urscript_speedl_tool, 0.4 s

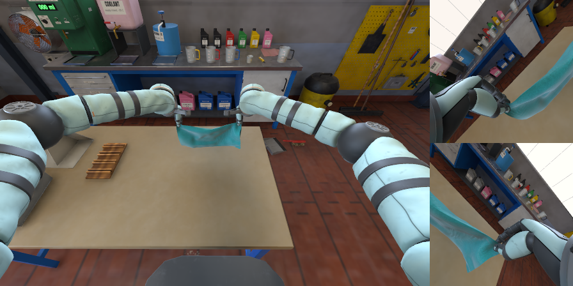R 103 448 539, 0 100 0, 0 0 100, 0, tips 14 39 102, 18 48 105, 3 41 102. L -152 450 541, 0 100 -1, -1 -1 -100, 0, tips 11 -33 104, 18 -42 105, 4 -41 105. Base. Head 0 45. Camera 1502, 0 73 69, 100 0 0

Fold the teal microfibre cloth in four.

speedl(in_tool([0.000, -0.024, 0.072, 0.00, 0.00, 0.00]), a=5) # right
rq_move(255) # right
set_thumb([0.000, 0.000, 0.000]) # right
set_index([0.000, 0.000, 0.000]) # right
set_middle([0.000, 0.000, 0.000]) # right
speedl(in_tool([0.000, 0.024, 0.073, 0.00, 0.01, 0.00]), a=5) # left
rq_move(255) # left
set_thumb([0.000, 0.000, 0.000]) # left
set_index([0.000, 0.000, 0.000]) # left
set_middle([0.000, 0.000, 0.000]) # left
set_base([0.000, 0.000, 0.000])
set_head([0.00, 0.00])
